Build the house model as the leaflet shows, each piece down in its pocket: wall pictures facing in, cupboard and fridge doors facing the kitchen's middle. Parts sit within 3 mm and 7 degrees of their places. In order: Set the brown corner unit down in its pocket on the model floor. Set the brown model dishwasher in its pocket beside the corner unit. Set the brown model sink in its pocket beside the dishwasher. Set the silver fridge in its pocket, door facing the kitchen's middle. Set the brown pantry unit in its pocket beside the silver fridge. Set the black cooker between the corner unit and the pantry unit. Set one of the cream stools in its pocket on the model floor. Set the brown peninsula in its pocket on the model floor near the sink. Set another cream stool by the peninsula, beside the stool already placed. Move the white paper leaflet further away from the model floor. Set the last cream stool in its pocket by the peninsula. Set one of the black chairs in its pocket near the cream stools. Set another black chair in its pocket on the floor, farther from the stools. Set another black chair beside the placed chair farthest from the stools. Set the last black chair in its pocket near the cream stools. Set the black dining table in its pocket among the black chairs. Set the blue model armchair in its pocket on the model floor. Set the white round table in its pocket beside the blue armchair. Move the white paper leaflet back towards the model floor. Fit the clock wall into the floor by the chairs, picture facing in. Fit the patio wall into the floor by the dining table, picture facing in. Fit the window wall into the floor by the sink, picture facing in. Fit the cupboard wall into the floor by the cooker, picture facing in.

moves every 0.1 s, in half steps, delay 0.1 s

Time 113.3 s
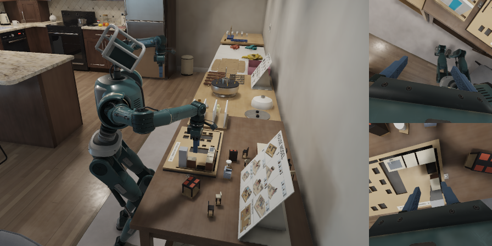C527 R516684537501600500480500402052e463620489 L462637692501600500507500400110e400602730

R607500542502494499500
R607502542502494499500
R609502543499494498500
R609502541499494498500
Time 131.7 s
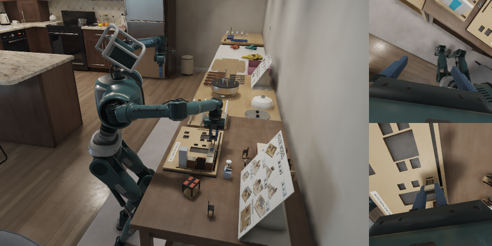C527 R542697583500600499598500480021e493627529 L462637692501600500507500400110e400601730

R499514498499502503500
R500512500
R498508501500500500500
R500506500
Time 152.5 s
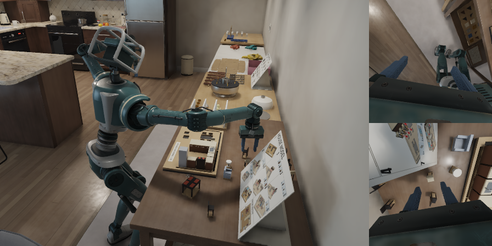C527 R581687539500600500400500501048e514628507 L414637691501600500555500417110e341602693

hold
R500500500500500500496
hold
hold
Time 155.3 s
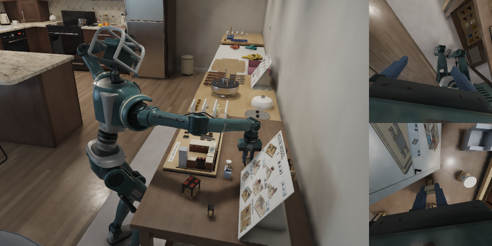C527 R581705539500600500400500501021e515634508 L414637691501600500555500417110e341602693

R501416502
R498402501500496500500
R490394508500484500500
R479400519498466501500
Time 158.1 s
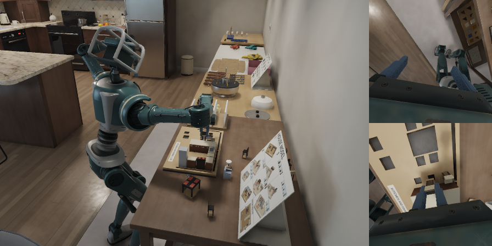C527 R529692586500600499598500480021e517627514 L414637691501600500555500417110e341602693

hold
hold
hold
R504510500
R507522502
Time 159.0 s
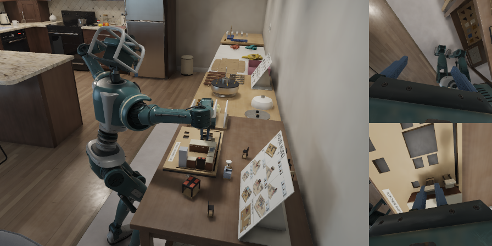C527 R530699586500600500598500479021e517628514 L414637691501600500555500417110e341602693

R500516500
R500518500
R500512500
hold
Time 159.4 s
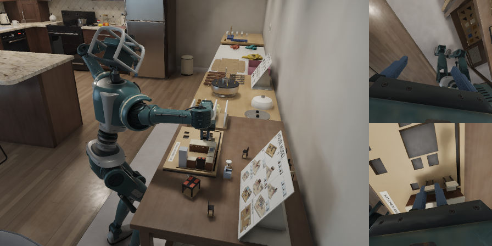C527 R530702586500600500598500479021e518629515 L414637691501600500555500417110e341602693

hold
R500504500500500500512
hold
hold
hold
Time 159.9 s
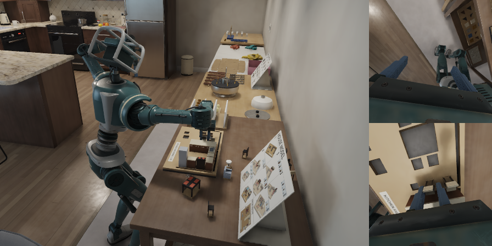C527 R530702586500600500598500479033e518629515 L414637691501600500555500417110e341602693

hold
hold
hold
hold
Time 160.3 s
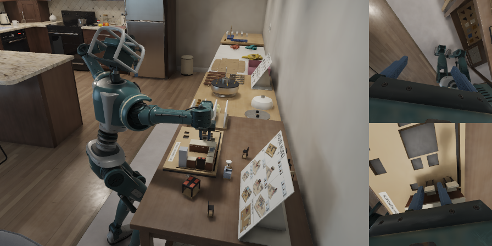C527 R530702586500600500598500479033e518629515 L414637691501600500555499417110e341602693

hold
R500476500
R500450500
R500426494500502500500
R499416481500506500500
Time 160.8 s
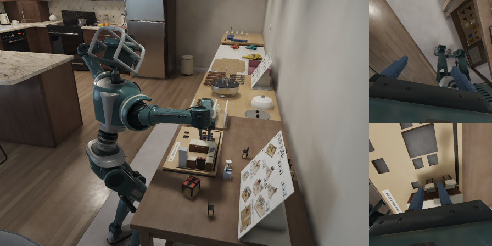C527 R530699586500600500598500479033e517628514 L414637691501600500555500417110e341602693

R499418453500518500500
R497428426500528500500
R495438412498534501500
R495446412499534503500
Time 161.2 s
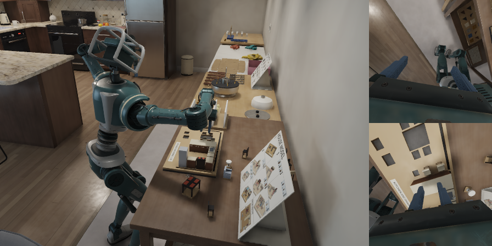C527 R530681577501600500595499468033e512626505 L414637691501600500555499417110e341602693

R496458424498528501500
R499468442498522501500
R498484468498512501500
R500496489
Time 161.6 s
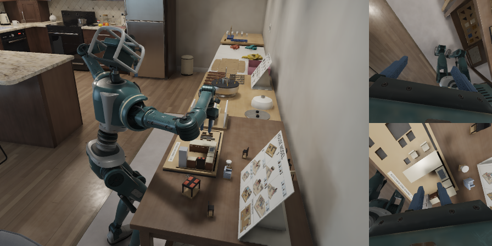C527 R528671561500600500586500449033e503631493 L414637691501600500555499417110e341602693

R500500500500500500500
hold
hold
L500500500500498500500
L497500503499494498500
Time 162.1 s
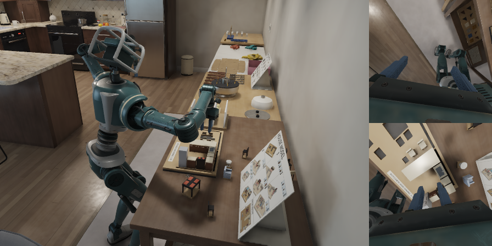C527 R528670560500600500585500447033e502631492 L414637691501600500555500417110e341602693

L496502506499486496500
L494504511497480497500
L492504514494472496500
L491504516493466494500
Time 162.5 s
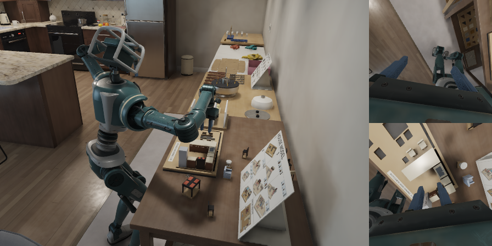C527 R528670560500600500585500447033e502631492 L413637693503600498565497424110e340604694

L490508519493460492500
L491510521491454493500
L491512521489448494500
L493516520486444492500e486542508
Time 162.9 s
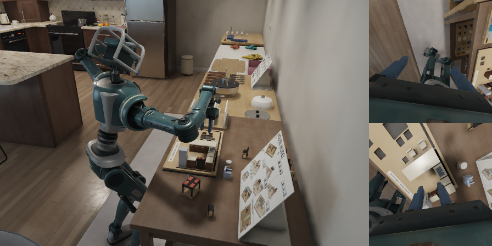C527 R528670560500600500585500447033e502631492 L411639697509599493585488448110e336610694

L495520521483442494500e489552515
L500522522480440497500e494552517
L504524520478438500500e498550518
L507526519478438500500e504554520
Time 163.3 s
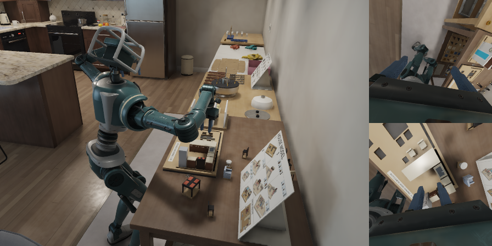C527 R528670560500600500585500447033e502631492 L411642701517598487597481485110e334619697

L513528516477438502500e509554522
L518528514474438506500e516548524
L526526511476438510500e524542527
L531524507477440513500e530538531
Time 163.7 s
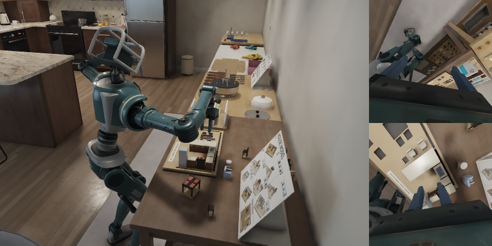C527 R528670560500600500585500447033e502631492 L413648704523595478593485532110e335630701

L535524506478440515500e533530530
L538520504479442519500e539524528
L539518502483442522500e543518528
L541514501487444522500e547512527
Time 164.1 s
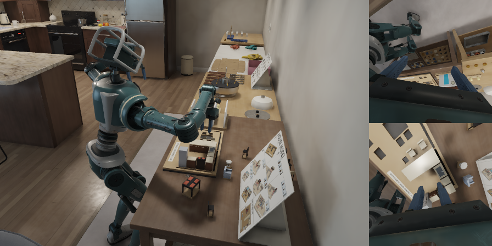C527 R528670560500600500585500447033e502631492 L420653706523593473571503570110e343637707

L539512502492444523500
L537508501494446524500
L535504501499446524500
L533500502502448523500
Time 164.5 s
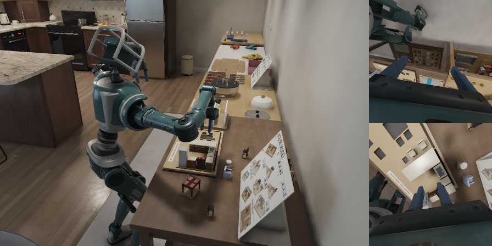C527 R528670560500600500585500447033e502631492 L429656706517595474531519593110e354640713

L529498504504448522500
Re498500501 L524496506506450521500e507420497
L520494507509452518500e493404492
L514490514512444519500e494404490
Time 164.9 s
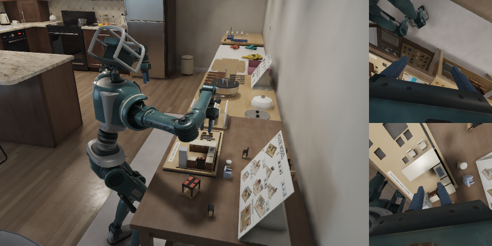C527 R528670560500600500585500447033e502631492 L435655706510598481500519598110e365640717

L512488519514436520500e505420491
L510484520517438517500e512434493
L507488517515452511500e510454494
L504492511512468508500e512474497
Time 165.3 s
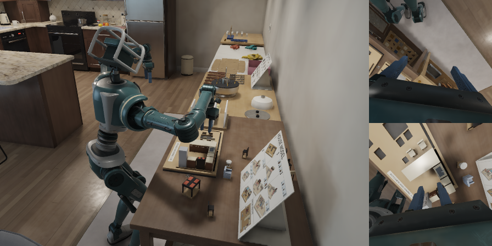C527 R528670560500600500585500447033e502631492 L438653708504600493462508592110e366626716

L504492509509476505500e510482498
L502494506506482504500e506484498
L500496504505488502500
L499498503503492501500
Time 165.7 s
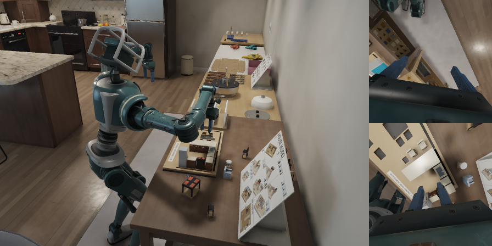C527 R528670560500600500585500447033e502631492 L439652710500600499447501585110e367621715

hold
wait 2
B500500499
B500500494
B500500488
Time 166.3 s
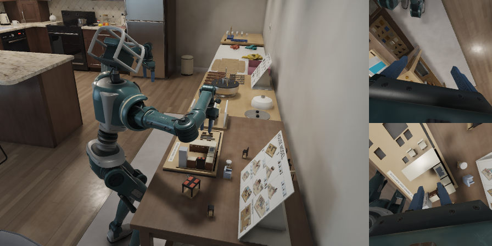C527 R528670560500600500585500447033e502631492 L439652710500600500445501584110e368621715

B500500481
B500500475
B500500469
B500500464
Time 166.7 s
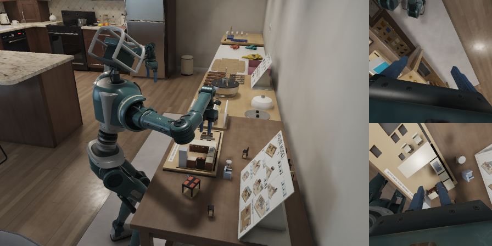C527 R527670554500600500582500443033e497631487 L445652709500600499449501586110e374621717

B500500459
B500500453
B500500447
B500500442
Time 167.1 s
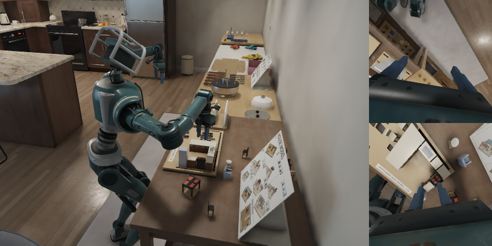C527 R523670542500600500576500435033e485631477 L457652704500600499458501591110e390621720

B500500438
B500500434
B500500430
B500500426
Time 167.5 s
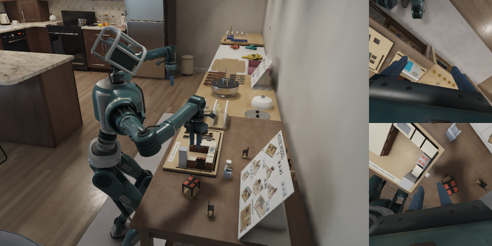C527 R511670520500600500562500421033e464631464 L479652692500600499477501597110e414621720

B500500424
B500500420
B500500418
B500500416
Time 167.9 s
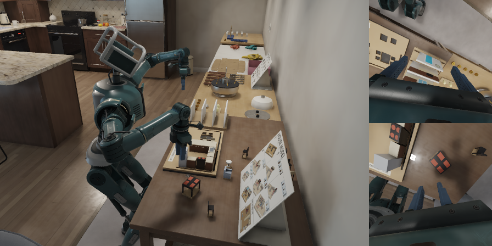C527 R496670500500600500545500411033e435631455 L498652675500600499497501600110e444621715

B500500415
B500500413
B500500412
B500500412
